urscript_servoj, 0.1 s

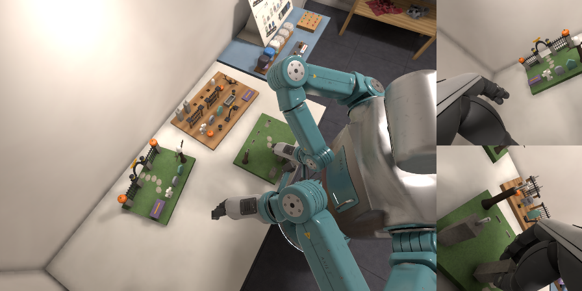R joints 126 4 -118 135 90 -97 152, 334 -133 82, -17 -28 -94, 84 -54 1, 17, tips 14 30 124, 21 62 126, 4 63 125. L joints 136 38 -93 106 86 -85 68, 535 142 322, 0 0 -100, -100 0 0, 96, tips 15 12 123, 21 -106 124, 4 -106 125. Torso joints 204. Base. Camera 576 255 941, 2 -45 -89, -100 0 -2
servoj([2.1984, 0.0676, -2.0571, 2.3649, 1.5775, -1.6975, 2.6535]) # right
rq_move(209) # right
set_thumb([0.014, 0.030, 0.124]) # right
set_index([0.021, 0.062, 0.126]) # right
set_middle([0.004, 0.063, 0.125]) # right
servoj([2.3757, 0.6671, -1.6300, 1.8563, 1.4938, -1.4902, 1.1941]) # left
rq_move(0) # left
set_thumb([0.015, 0.012, 0.123]) # left
set_index([0.021, -0.106, 0.124]) # left
set_middle([0.004, -0.106, 0.125]) # left
set_torso([0.204])
set_base([0.000, 0.000, 0.0000])

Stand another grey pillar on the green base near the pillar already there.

servoj([2.1842, 0.0597, -2.0715, 2.3605, 1.5611, -1.6928, 2.6625]) # right
rq_move(248) # right
set_thumb([0.016, 0.043, 0.121]) # right
set_index([0.021, 0.052, 0.123]) # right
set_middle([0.005, 0.060, 0.124]) # right
set_base([0.000, 0.000, -0.0003])
